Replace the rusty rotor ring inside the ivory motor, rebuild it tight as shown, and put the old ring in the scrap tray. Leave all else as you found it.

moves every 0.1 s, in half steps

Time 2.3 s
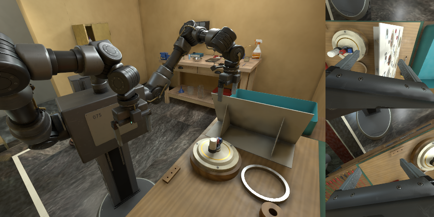C528 R472588368500600500579500561110e421509330 L580588438500600500579500561110e541514488

hold
R500494500 L500494500
R500480500e500482500 L500480500e500482500
R500462500e500464500 L500462500e500464500
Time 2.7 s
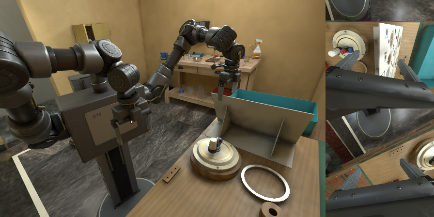C528 R473585368500600500579500561110e420508330 L580585438500600500579500561110e541513488

R498448500e498450502 L498448500e498450500
R498446500e495450503 L498444500e497448497
R498448500e498452502 L498448500e497450497
R500458500e502456498 L500458500e502456500
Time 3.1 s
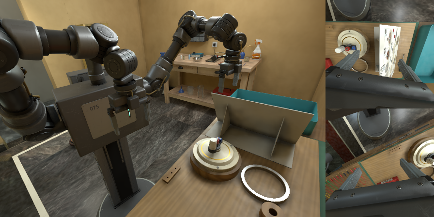C528 R472575368500600500579500561110e420498331 L580575438500600500579500561110e540503487

R500474500e507466495 L500476500e507468506
hold
hold
hold
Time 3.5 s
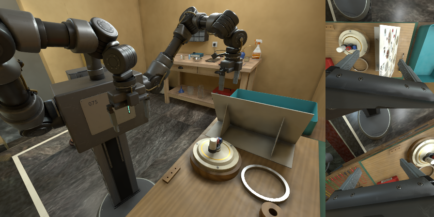C528 R472573368500600500579500561110e421494330 L580573438500600500579500561110e541499488

L500496500
hold
R498500498502508498460 L495498495500502500460
R491496477508544493460 L472502467500516500460
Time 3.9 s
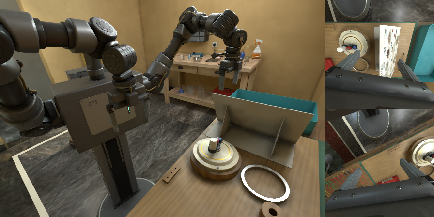C528 R472573368501600501582499558103e420494329 L579573437500600500580500560099e541499488

R481494457515584487460 L447504433500532500460
R471492438524608485460 L425504403500544500460
R468492433530616486500 L412504390500550500467
R469490438535614489500e407548414 L408504387500552500500e516492436
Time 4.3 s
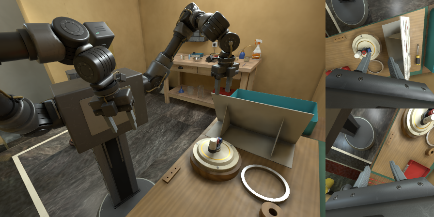C528 R467571356515598512598487488056e407501313 L565574419501600501594499534044e541495480

R474488443538614494500e402550423 L410508390500552500500e529504426
R475488445543612499500e401556431 L413508393500552502500e535510418
R474490441547612502500e401560439 L411508392500554502500e525504407
R473490439552610505500e401564447 L410506388498554502500e519504398
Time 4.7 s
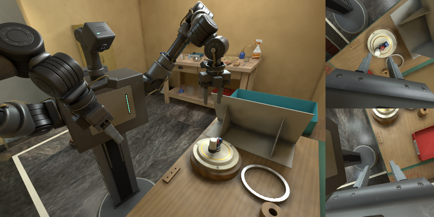C528 R462569345530592524561500421056e388512299 L548576398501600501600499498044e546496464

R470488440554604508500 L410506390498552502500e518512391
R476490452547582508500 L426504410498542502500e528530402
R485492466535560508500 L447504435500532502500e547554410
R491494475529546507500 L467504456500522502500e555570420
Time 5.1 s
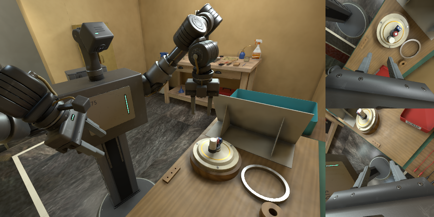C528 R457567336541586532513529405056e372522292 L534576381501600501596499472044e551500444

R493494478529544507500 L483506476498514502500e540554448
R492496480523536505500 Le519526480
hold
hold
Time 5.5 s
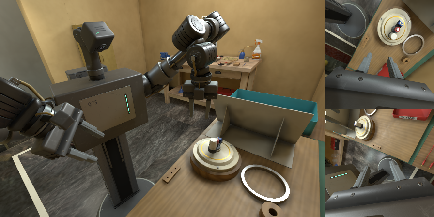C528 R456567333545582534493541409056e366527291 L532577379501600500595499468044e556507437

R499500504500500500500
hold
R502500498
hold
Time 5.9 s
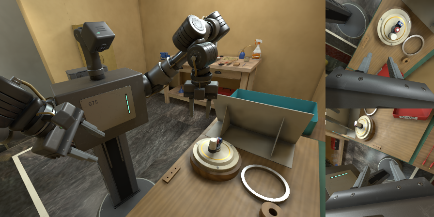C528 R456567333545582535493542409056e366527291 L532577379500600500595500468044e556507437

B500500503
B500500509
B500500517
R502500502 B500500524
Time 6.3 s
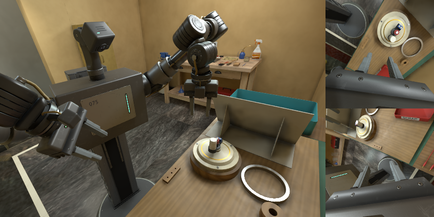C528 R459567334544582536496542409056e369527289 L534577383500600500596499471044e556507440

R502500502 L502500502 B500500530
B500500536
B500500543
B500500548
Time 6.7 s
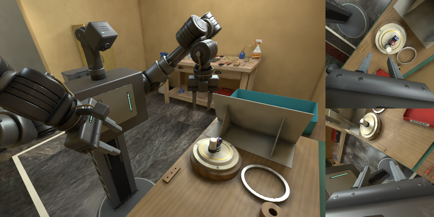C528 R470567339539582541507542409056e384527285 L538577396500600500598499482044e554507454

R502500502 B500500554
L502500502 B500500558
R502500502 B500500564
B500500568
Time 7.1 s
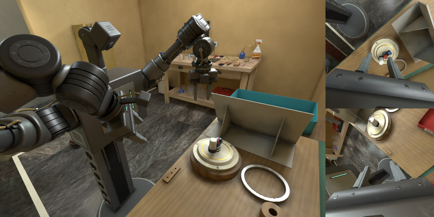C528 R485567349531582547523542412056e410527280 L542577418500600500600500500044e547507477

B500500572
B500500576
L500500502 B500500579
L500500502500498502500 B500500580
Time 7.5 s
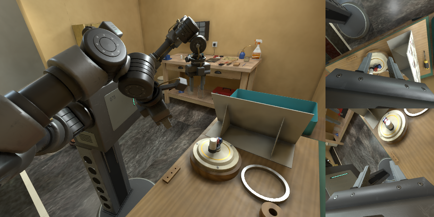C528 R502567366520582553542542420056e443527281 L542577446500600500597500523044e533507504

B500500583
R500498500 L500498500500500500500 B500500585
L500500502 B500500585
B500500587
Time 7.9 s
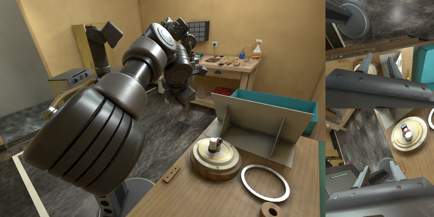C528 R516567388506582556561542433056e480527291 L534577475500600500588500547044e511507529

L498500502 B500500586
B500500586
B500500583
R498500500 B500500582
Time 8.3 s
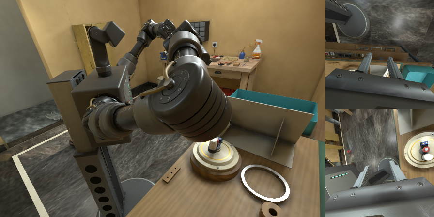C528 R523567413491583556576542450056e513527311 L518577502500600500574500568044e483507549

B500500580
B500500577
B500500574
B500500569
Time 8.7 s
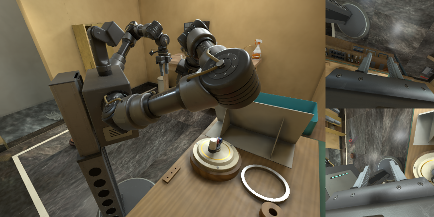C528 R524567436479583552586542469056e538527335 L499577522500600500556500583044e454507559

L500500498 B500500565
B500500561
B500500555
B500500550
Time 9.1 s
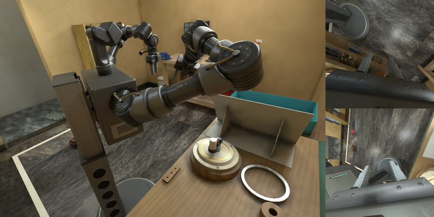C528 R521567454470583548590541485056e553527357 L482577534500600500541500591044e429507563

L500498498 B500500545
R500500498 B500500539
B500500532
B500500526
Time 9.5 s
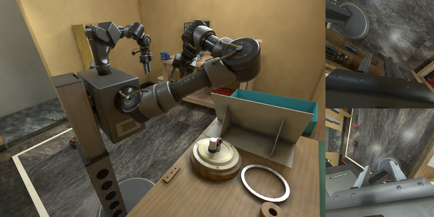C528 R518567465465583544591541495056e560527374 L470577540500600500530500595044e413507563

R500500498 L502500498 B500500519
B500500512
R501500496 B500500506
B505500501
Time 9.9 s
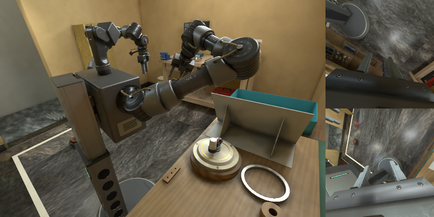C528 R517567467464583543591541497056e563527379 L467577541500600500527500596044e408507562

B517500500
R503500503 B530500499
B542500499
B552500499
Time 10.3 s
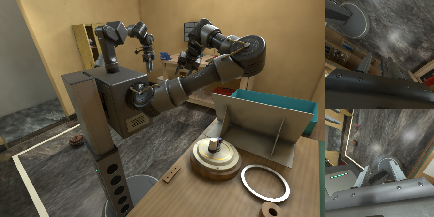C528 R527566476464582543591541497056e571527386 L477577550501600500528500596044e417507570

B559500500
B562500500
B562500500
B558500500
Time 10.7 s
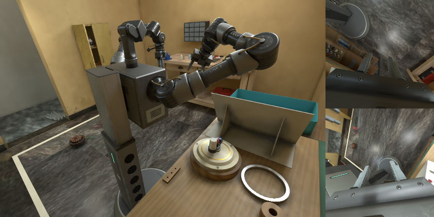C528 R548567493464582543591542497056e591527403 L498577567500600500528500596044e437507586

B551500500
B541500500
B529500500
B515500500
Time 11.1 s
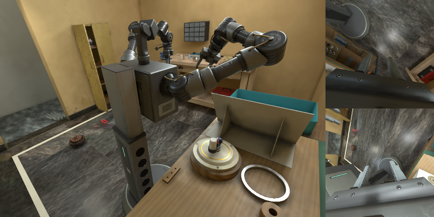C528 R561567504463582543591542497056e605527415 L511577578500600500528500596044e451507598

hold
hold
hold
hold
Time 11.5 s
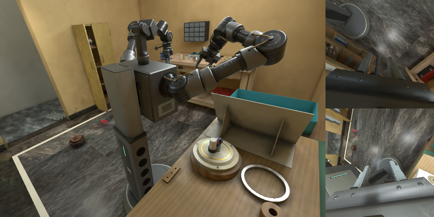C528 R560566503464582543591541497056e606527415 L510577577500600500528500596044e451507599

hold
hold
hold
hold
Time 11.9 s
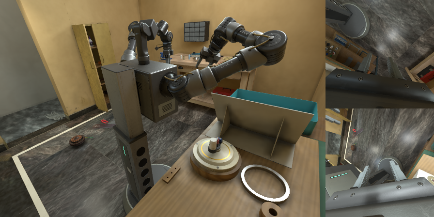C528 R560567503464582543591541497056e606527415 L510577578500600500528500596044e451507599

hold
L499498504
L496496507502498500500
L492492510502496498500
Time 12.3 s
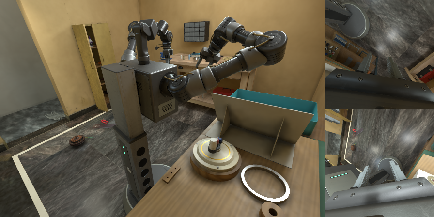C528 R560567504464582543591542497056e606527415 L510576579500600501527499596044e451507598

L487488513502494498500e479490495
L484486519502494498500e473486492
L481482522505492497500e468482489
L476480525505492497500e463484490
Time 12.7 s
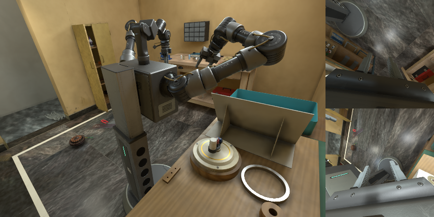C528 R560567504464582543591542497056e606527415 L506573582502600503522497597044e446505597

L471476528507490497500e457482488
L466474531505488497500e454482486
L462472533505486495500e446482484
L457470536505486495500e441482481
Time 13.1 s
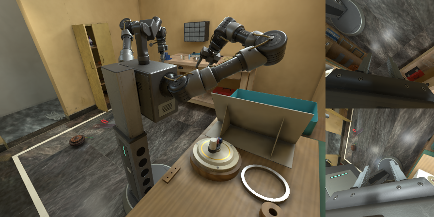C528 R560567504464582543591542497056e606527415 L500568589504600507514493599044e437501595

L453470537506486493500e437484480
L449468536506484493500e431486478
L443468534504482493500e425490477
L439470534502482490500e424494475
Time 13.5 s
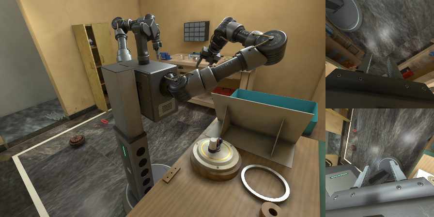C528 R560567504464582543591542497056e606527415 L489562596509599510502490599044e423499591

L435472533500482490500e418500473
L434474530501482488500e416506473
L430476528499482487500e414510473
L429480525497482485500e414518473
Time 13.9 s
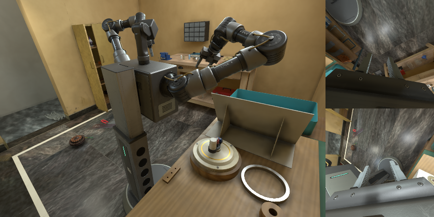C528 R560567504464582543591542497056e606527415 L476557602516598511489491599044e406500586

L430486521495484485500e414524473
L431492517493484484500e415534475
L433496514492486482500e417540477
L436504510490488481500e418548480
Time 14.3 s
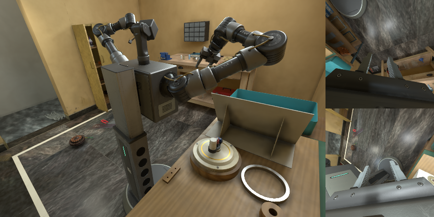C528 R560567504464582543591542497056e606527415 L463556605527596508479498598044e389506581

L441508507490490479500e422554481
L448514505488492479500e428562484
L456518503486496479500e437566490
L466524498486498479500e444570496
